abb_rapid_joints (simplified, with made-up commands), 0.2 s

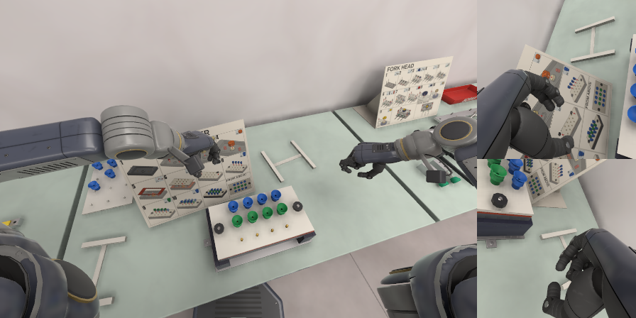R joints 85 75 -83 89 108 -79 -65, 420 -362 193, 1 0 -100, 42 91 1, 7, tips 17 30 107, 18 63 108, 7 43 74, -10 40 66, -21 39 59. L joints 54 99 -84 127 75 -61 46, 396 90 272, 0 -2 -100, -83 56 -1, 43, tips 15 -18 124, 24 -75 125, 6 -76 125, -10 -40 66, -21 -39 59. Torso joints 670. Base. Head 0 52. Camera 108 -1 674, 61 0 -79, 0 -100 0
T_ROB_R: MoveAbsJ [85.1,74.8,-82.5,88.7,107.7,-79.4,-64.6], v10, fine, tool0;
T_ROB_R: g_MoveTo 7.5;
T_ROB_R: Set_thumb [17.2,30.5,106.7];
T_ROB_R: Set_index [17.7,62.7,108.2];
T_ROB_R: Set_middle [6.6,43.2,73.8];
T_ROB_R: Set_ring [-9.6,40.4,65.8];
T_ROB_R: Set_little [-21.5,39.1,59.2];
T_ROB_L: MoveAbsJ [54.1,99.0,-84.2,126.6,75.0,-60.6,46.4], v10, fine, tool0;
T_ROB_L: g_MoveTo 42.7;
T_ROB_L: Set_thumb [14.7,-17.7,124.5];
T_ROB_L: Set_index [24.2,-75.1,125.2];
T_ROB_L: Set_middle [6.0,-75.8,125.2];
T_ROB_L: Set_ring [-10.2,-39.9,66.0];
T_ROB_L: Set_little [-21.3,-39.5,59.4];
Set_torso [670.1];
Set_base [0.0,0.0,0.0];
Set_head [0.0,52.1];

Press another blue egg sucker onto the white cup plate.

T_ROB_R: MoveAbsJ [85.1,74.8,-82.5,88.8,107.7,-79.4,-64.6], v10, fine, tool0;
T_ROB_R: Set_thumb [17.3,30.4,106.7];
T_ROB_R: Set_index [17.7,62.9,107.9];
T_ROB_R: Set_middle [6.6,43.4,73.3];
T_ROB_R: Set_ring [-9.7,40.4,65.6];
T_ROB_R: Set_little [-21.4,39.3,59.4];
T_ROB_L: MoveAbsJ [64.2,98.5,-79.9,123.9,83.6,-61.0,33.1], v300, fine, tool0;
T_ROB_L: g_MoveTo 42.9;
T_ROB_L: Set_thumb [14.8,-17.6,124.5];
T_ROB_L: Set_index [24.1,-75.2,125.2];
T_ROB_L: Set_middle [5.9,-75.9,125.2];
T_ROB_L: Set_ring [-10.3,-40.2,65.4];
T_ROB_L: Set_little [-21.0,-39.5,59.5];
Set_base [-0.2,0.0,0.0];
Set_head [-0.1,52.0];
